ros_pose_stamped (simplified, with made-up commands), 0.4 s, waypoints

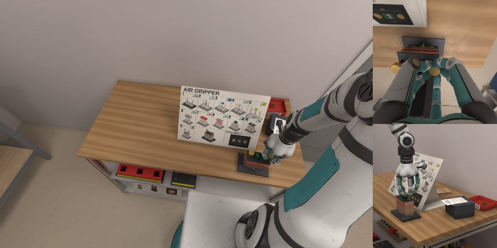R 408 -119 133, -1 0 -100, -80 -60 0, 21, tips 0 -18 146, 13 -12 146, 14 11 146, -6 18 146, -19 0 147. Base. Camera 13 199 867, 56 9 -82, 16 -99 0
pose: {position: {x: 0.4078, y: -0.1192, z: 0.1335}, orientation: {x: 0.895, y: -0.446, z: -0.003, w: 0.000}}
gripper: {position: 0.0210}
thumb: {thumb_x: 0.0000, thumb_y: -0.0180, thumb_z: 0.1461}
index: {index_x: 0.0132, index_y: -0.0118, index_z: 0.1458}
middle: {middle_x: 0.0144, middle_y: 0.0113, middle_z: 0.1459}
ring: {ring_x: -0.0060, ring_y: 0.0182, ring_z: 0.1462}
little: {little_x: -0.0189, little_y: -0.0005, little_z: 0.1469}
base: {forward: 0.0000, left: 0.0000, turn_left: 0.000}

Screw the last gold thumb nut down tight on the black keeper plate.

pose: {position: {x: 0.4077, y: -0.1201, z: 0.1366}, orientation: {x: 0.895, y: -0.447, z: -0.002, w: 0.001}}
gripper: {position: 0.0297}
thumb: {thumb_x: 0.0000, thumb_y: -0.0241, thumb_z: 0.1460}
index: {index_x: 0.0208, index_y: -0.0118, index_z: 0.1460}
middle: {middle_x: 0.0175, middle_y: 0.0171, middle_z: 0.1461}
ring: {ring_x: -0.0102, ring_y: 0.0230, ring_z: 0.1463}
little: {little_x: -0.0250, little_y: -0.0033, little_z: 0.1460}
base: {forward: 0.0000, left: 0.0001, turn_left: 0.000}
